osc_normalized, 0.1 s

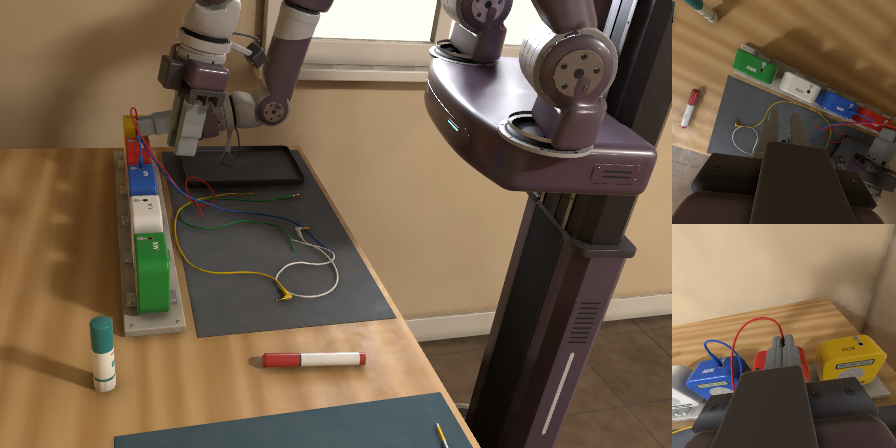R 633 -128 128, 97 15 -18, 15 -99 -1, 5. L 556 129 213, 19 4 -98, 38 -93 3, 18. Camera 511 1018 602, -18 -85 -49, -98 14 11

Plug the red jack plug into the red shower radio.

[-0.002, -0.001, -0.023, 0.000, 0.000, 0.000, 1.00, 0.000, 0.000, 0.000, 0.000, 0.000, 0.000, 0.62]
